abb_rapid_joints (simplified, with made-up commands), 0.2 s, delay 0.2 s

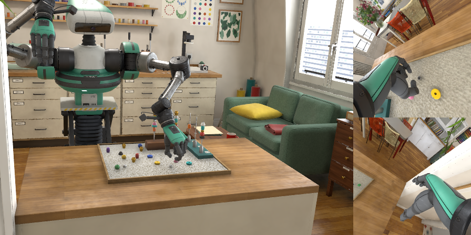R joints 111 40 -68 87 -107 96 -138, 575 -176 424, 0 0 -100, 100 0 0, 96, tips 15 -12 123, 21 106 124, 4 106 125, -13 107 122, -28 104 102. L joints 97 44 -114 82 55 -56 78, 640 276 43, -2 4 -100, -93 -37 0, 12, tips 18 -28 106, 18 -67 107, 7 -44 73, -10 -40 65, -21 -39 59. Torso joints 285. Base. Camera 1923 -144 563, -92 30 -25, 30 95 5
T_ROB_R: MoveAbsJ [110.7,40.3,-67.9,86.7,-107.0,96.5,-137.8], v10, fine, tool0;
T_ROB_R: g_MoveTo 96.0;
T_ROB_R: Set_thumb [14.9,-12.0,123.1];
T_ROB_R: Set_index [21.1,105.7,124.2];
T_ROB_R: Set_middle [3.9,106.3,125.3];
T_ROB_R: Set_ring [-12.5,106.7,121.6];
T_ROB_R: Set_little [-28.2,104.4,102.2];
T_ROB_L: MoveAbsJ [97.1,43.5,-113.9,81.6,54.6,-55.6,77.6], v10, fine, tool0;
T_ROB_L: g_MoveTo 12.0;
T_ROB_L: Set_thumb [17.5,-28.1,106.1];
T_ROB_L: Set_index [17.7,-66.7,106.9];
T_ROB_L: Set_middle [6.6,-43.5,72.9];
T_ROB_L: Set_ring [-9.6,-40.5,65.0];
T_ROB_L: Set_little [-21.3,-39.0,58.6];
Set_torso [285.2];
Set_base [0.0,0.0,0.0];

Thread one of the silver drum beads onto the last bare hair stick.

T_ROB_L: MoveAbsJ [96.4,44.9,-113.1,82.1,54.8,-53.4,77.6], v30, fine, tool0;
T_ROB_L: g_MoveTo 10.1;
T_ROB_L: Set_thumb [17.5,-29.7,105.8];
T_ROB_L: Set_index [17.6,-62.9,107.0];
T_ROB_L: Set_middle [6.1,-43.5,71.8];
T_ROB_L: Set_ring [-10.2,-40.0,63.8];
T_ROB_L: Set_little [-21.5,-39.0,58.0];
